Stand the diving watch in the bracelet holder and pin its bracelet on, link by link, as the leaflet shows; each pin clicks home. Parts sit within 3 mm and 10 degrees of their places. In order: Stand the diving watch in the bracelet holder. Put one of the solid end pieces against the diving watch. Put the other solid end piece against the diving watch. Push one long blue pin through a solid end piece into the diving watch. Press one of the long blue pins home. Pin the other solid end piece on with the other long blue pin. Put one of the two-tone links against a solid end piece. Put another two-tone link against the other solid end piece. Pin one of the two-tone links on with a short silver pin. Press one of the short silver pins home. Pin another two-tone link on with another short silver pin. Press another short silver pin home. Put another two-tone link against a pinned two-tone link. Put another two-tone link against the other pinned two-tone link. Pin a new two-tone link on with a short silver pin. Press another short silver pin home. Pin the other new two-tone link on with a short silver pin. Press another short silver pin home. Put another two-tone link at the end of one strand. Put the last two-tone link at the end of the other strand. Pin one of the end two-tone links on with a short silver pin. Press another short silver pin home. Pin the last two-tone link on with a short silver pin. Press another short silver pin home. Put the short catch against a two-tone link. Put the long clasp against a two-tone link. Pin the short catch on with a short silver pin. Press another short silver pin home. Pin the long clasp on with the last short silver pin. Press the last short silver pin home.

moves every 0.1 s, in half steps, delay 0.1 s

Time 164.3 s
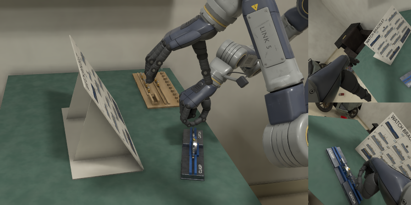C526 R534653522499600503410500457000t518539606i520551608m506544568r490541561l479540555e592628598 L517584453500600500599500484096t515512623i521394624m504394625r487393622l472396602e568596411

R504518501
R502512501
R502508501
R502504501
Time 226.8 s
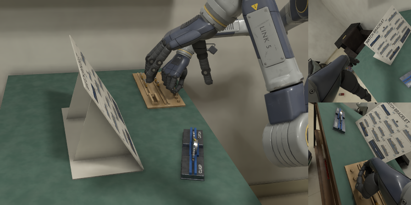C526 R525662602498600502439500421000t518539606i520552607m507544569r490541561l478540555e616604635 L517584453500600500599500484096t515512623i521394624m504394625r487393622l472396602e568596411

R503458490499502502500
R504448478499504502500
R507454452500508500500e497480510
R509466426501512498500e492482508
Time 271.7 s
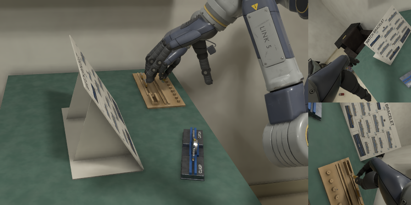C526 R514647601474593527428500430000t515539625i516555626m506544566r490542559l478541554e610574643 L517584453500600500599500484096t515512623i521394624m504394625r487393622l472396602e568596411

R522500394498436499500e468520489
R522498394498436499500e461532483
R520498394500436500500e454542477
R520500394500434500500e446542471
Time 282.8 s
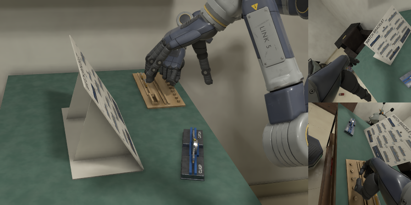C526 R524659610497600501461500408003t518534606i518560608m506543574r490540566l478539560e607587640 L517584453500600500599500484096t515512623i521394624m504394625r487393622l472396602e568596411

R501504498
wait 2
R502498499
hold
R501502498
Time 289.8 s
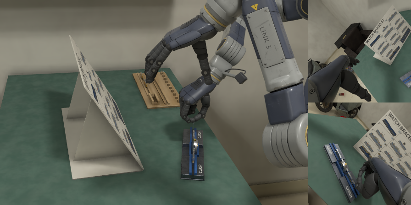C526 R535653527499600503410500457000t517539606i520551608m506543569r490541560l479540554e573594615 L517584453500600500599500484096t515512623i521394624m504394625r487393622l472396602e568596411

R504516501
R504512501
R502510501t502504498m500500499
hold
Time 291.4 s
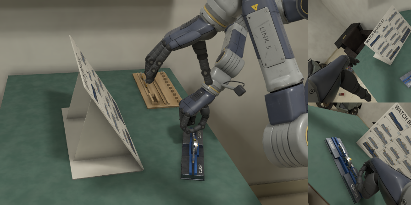C526 R535661528499600503410500457000t518539606i520551607m506543568r490541560l479540554e575598615 L517585453500600500599500484096t515512623i521394624m504394625r487393622l472396602e568596411

Rt500498500i500503500
Rt500496501i500504500
Rt500496500i500505500
Rt500499500i500503500
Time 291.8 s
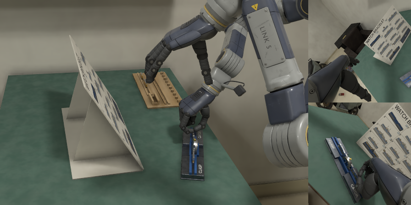C526 R535661528499600503410500457000t518536606i520554607m506543568r490541560l479540554e575598615 L517584453500600500599500484096t515512623i521394624m504394625r487393622l472396602e568596411

Rt500500499i499504500m500500502r500500501l500500501
R502498501t500499500i499503500m500500504r500500502l500500502
R502492501i499503500m500500505
R500486500m500500504r500500502l500500502
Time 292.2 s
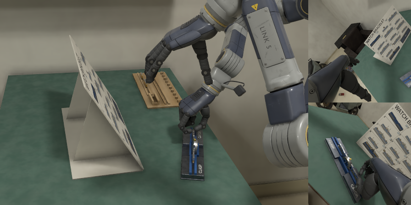C526 R535660528499600503410500457002t518534606i519559607m506543571r490541562l478540556e575598615 L517584453500600500599500484096t515512623i521394624m504394625r487393622l472396602e568596411

R495486497r500500502
R487492493t500500501m500500502l500500502
R489502495r500500502
R494508498i499500501
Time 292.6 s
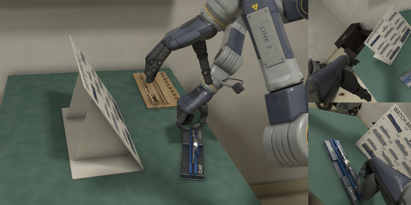C526 R533659526499600503410500457002t518534606i519560607m506543574r490541564l478540558e573597614 L517584453500600500599500484096t515512623i521394624m504394625r487393622l472396602e568596411

R498512499r500500502
R500514500r500499501l501499501
R504516501
R504516501t500499501
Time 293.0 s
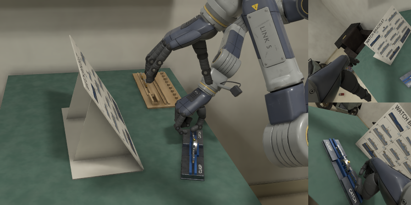C526 R532661526498600503410500457002t517535605i518560608m506543574r490540566l479540559e573598613 L517584453500600500599500484096t515512623i521394624m504394625r487393622l472396602e568596411

R502508501t500498502
R501500502e494494498
R501494502t501497503
R504490501t501497503
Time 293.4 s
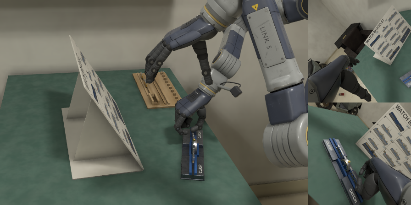C526 R532661526499600503410500457002t517535605i518560608m506543574r490540566l479539559e573598613 L517585453500600500599500484096t515512623i521394624m504394625r487393622l472396602e568596411

hold
Rt500501500
hold
hold
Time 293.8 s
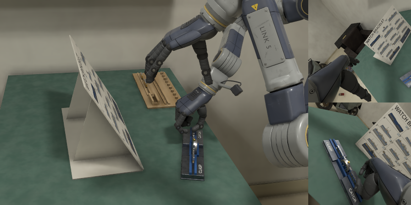C526 R532660526499600503410500457004t518533607i518560608m506543574r490540566l479539559e573597613 L517584453500600500599500484096t515512623i521394624m504394625r487393622l472396602e567596411

R501488502
R501478504500502500500t500500499
R499472520500506500500
R497472543500512500500
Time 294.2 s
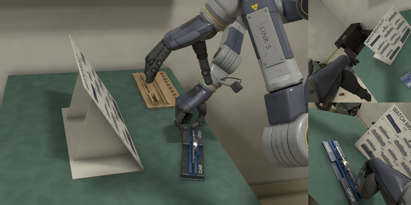C526 R532657527499600503409500458002t518534607i518560608m506543574r490540566l479539559e573596614 L517584453500600500599500484096t515512623i521394624m504394625r487393622l472396602e567596411

R494478571500520500500e530482541
R492486591500528500500e544484551
R491494603500532500500e555490552
R490498607500532500500e559492549
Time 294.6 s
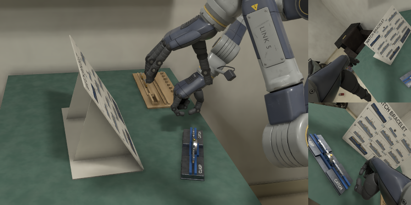C526 R530653546499600503403500477003t518534606i518560608m506543574r490540566l479539559e583593625 L517584453500600500599500484096t515512623i521394624m504394625r487393622l472396602e568596411

R490498607500532500500e560490545
R488498607500532500500e558490538
R488500607502532501500e555490533
R490500607502532499500e551490528
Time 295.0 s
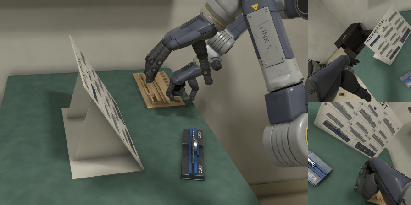C526 R527653567500600503400500498003t518534606i518560608m506543574r490540566l479539559e593591633 L517584453500600500599500484096t515512623i521394624m504394625r487393622l472396602e568596411

R491500605501532498500e549490525
R488500607500532500500e546492521
R488498607502532501500e543492518
R488498607502532501500e534494511
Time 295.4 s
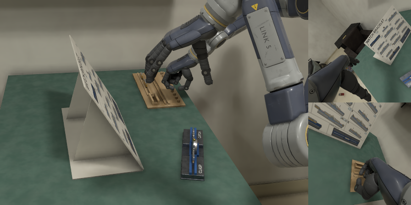C526 R525653590501600503402500522003t518534606i518560608m506543574r490540566l479539559e604589638 L517584453500600500599500484096t515512623i521394624m504394625r487393622l472396602e568596411

R489498605500532500500e528492510
R491500605500532500500e525492509
R490498607502532501500e519492507
R489498605502532501500e512498503
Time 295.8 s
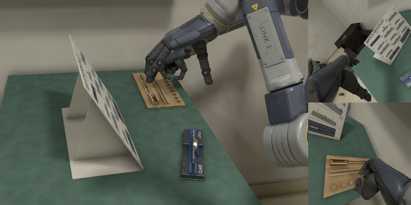C526 R522653613502600503411500545003t518534606i518560608m506543574r490540566l479539559e611588641 L517584453500600500599500484096t515512623i521394624m504394625r487393622l472396602e568596411

R490502601500530500500e506498502
R491506595500528500500
R492512577502522501500
R495520550502516501500
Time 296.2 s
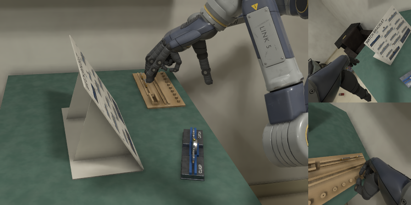C526 R520654635503600502423501564003t518534606i518560608m506543574r490540566l479539559e613587641 L517584453500600500599500484096t515512623i521394624m504394625r487393622l472396602e568596411

R500524525
R502520509e495508497
R502512501e494502498
Re496500499
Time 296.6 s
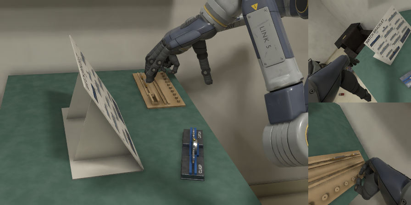C526 R519659640503600503426500567003t518534606i518560608m506543574r490540566l479539559e613590640 L517584453500600500599500484096t515512623i521394624m504394625r487393622l472396602e568596411

hold
R502498499500502500500
hold
hold
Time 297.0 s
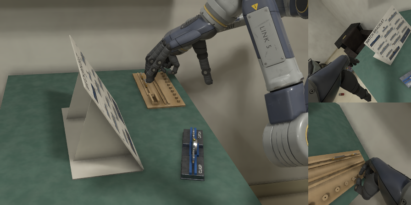C526 R519659640503600503427500568003t518534606i518560608m506543574r490540566l479539559e612590640 L517584453500600500599500484096t515512623i521394624m504394625r487393622l472396602e568596411

hold
hold
R501498498
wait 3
R502504499
R502510499499500502500
R502514499
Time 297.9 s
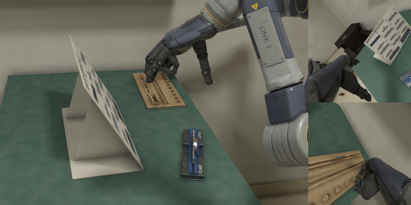C526 R519659640503600503427500568003t518534606i518560608m506543574r490540566l479539559e612590640 L517584453500600500599500484096t515512623i521394624m504394625r487393622l472396602e568596411

R504516501
R502514501
R502510501
R502504499
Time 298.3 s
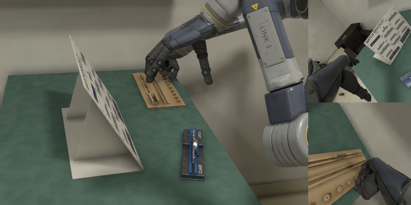C526 R519663640502600502427500568003t518534606i518560608m506543574r490540566l479539559e612592639 L517584453500600500599500484096t515512623i521394624m504394625r487393622l472396602e568596411

hold
hold
Rt500503500i501495499
Rt500504500
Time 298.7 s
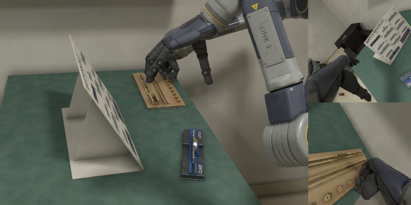C526 R519664640502600502427500568003t518534606i518560608m506543574r490540566l479539559e613592639 L517584453500600500599500484096t515512623i521394624m504394625r487393622l472396602e568596411

Ri501495499
Ri501495500
Rt500502500i500496500
Ri500496500
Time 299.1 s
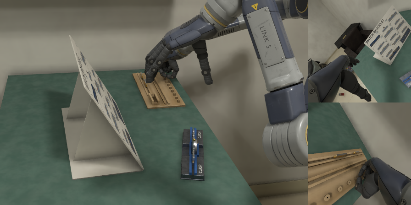C526 R519663640502600502427500568000t518538606i519554608m506543574r490540566l479539559e613592639 L517584453500600500599500484096t515512623i521394624m504394625r487393622l472396602e568596411

Rt500503500
Rt500501499i500498499
Rt500502498i501497498m500500498r500501498l500500498
Rm500500497r500500497
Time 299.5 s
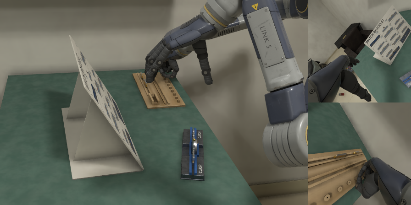C526 R519663640502600502427500568000t518539606i519552608m506543574r490540566l479539559e613592639 L517584453500600500599500484096t515512623i521394624m504394625r487393622l472396602e568596411

Rt501503498i501496498m500500497l500500497
Rm500500497r500500497
R502492501t500504499m500500497l500501498
R502482501
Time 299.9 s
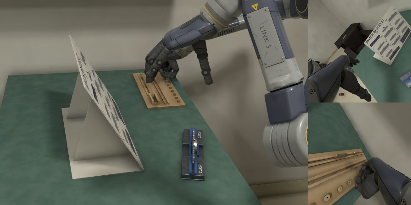C526 R519663640502600502427500568000t518538606i520551608m506543570r490540562l479540556e613592639 L517584453500600500599500484096t515512623i521394624m504394625r487393622l472396602e568596411

R502472501m500501498r499501498
R503466497500498500500e498476508
R502454486500496500500
R504446470500494500500
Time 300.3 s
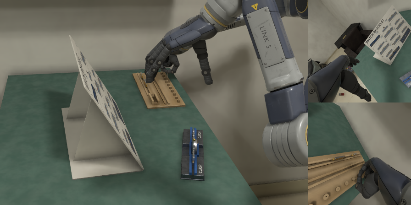C526 R519657639502600503426500567000t518539606i520552608m506544568r490541560l478540555e613589640 L517584453500600500599500484096t515512623i521394624m504394625r487393622l472396602e568596411

R507454442500486500500
R510468416500480500500e491486502
R508484399500476500500e480494497
R508494390500474500500e475504493
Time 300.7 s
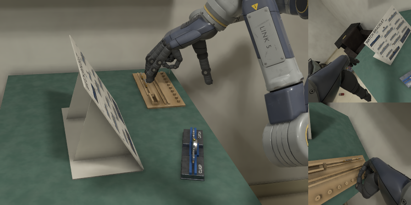C526 R520648625501600503419499558000t518539606i520552608m506544568r490541560l478540555e613585642 L517584453500600500599500484096t515512623i521394624m504394625r487393622l472396602e568596411

R511498389498474499500e472510490
R511498389498474499500e466508489
R512500393500474500500e457506484
R512500392500474500500e455508484
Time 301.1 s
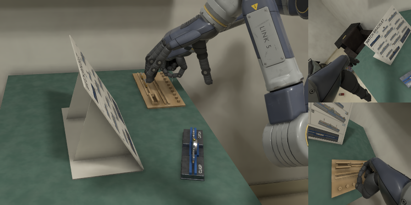C526 R522648601501600503409500541000t518539606i520552608m506544568r490541560l478540555e607586640 L517584453500600500599500484096t515512623i521394624m504394625r487393622l472396602e568596411

R510498391500476500500e446510477
R510498391498474499500e445512473
R510500391498474499500e442512468
R510498391500474500500e437512463
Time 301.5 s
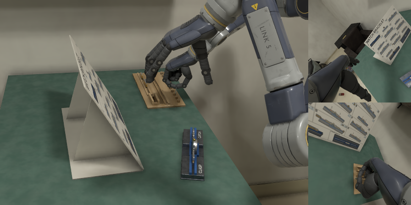C526 R524648577501600503403500523000t518539606i520552608m506544568r490541560l478540555e596588636 L517584453500600500599500484096t515512623i521394624m504394625r487393622l472396602e568596411

R512498393500474500500e435510456
R512498392500474500500e436510452
R510498391500474500500e436510446
R510498393498474499500e438508438
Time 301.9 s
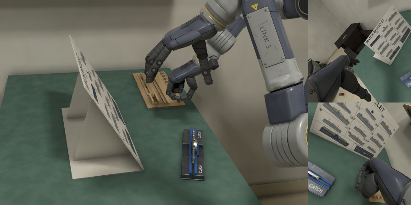C526 R526648553500600504400500503000t518539606i520551608m506544568r490541560l478540555e583591626 L517584453500600500599500484096t515512623i521394624m504394625r487393622l472396602e568596411

R512500393498476499500e441506435
R512498393499476502500e444504431
R510498393499474502500e449506426
R510498393498474499500e454504424
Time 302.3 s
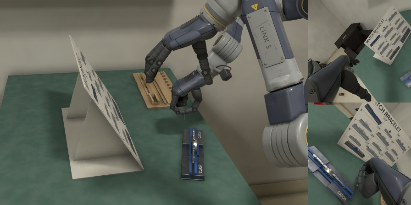C526 R528648527499600504402500482000t518539606i520552608m506544568r490541560l478540555e567592608 L517585453500600500599500484096t515512623i521394624m504394625r487393622l472396602e568596411

R512498393498474499500e459500421
R511498395500474500500e463496420
R510498407499478502500e471496428
R510498424499482502500
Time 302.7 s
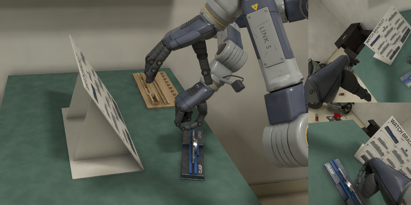C526 R530648506499600504406501466000t518539606i520552608m506544568r490541560l478540555e560592595 L517584453500600500599500484096t515512623i521394624m504394625r487393622l472396602e568596411

R506498448498486501500
R504498468498492499500
R504498486
R502498499
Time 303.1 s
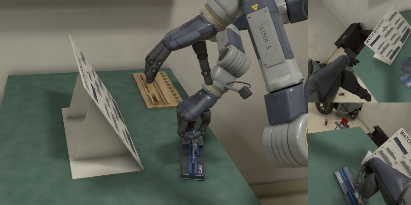C526 R531648495499600504409501458000t518539606i520552608m506544568r490541560l478540555e557592584 L517584453500600500599500484096t515512623i521394624m504394625r487393622l472396602e567596411

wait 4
R503500503
hold
hold
R501498502
hold
R501500502
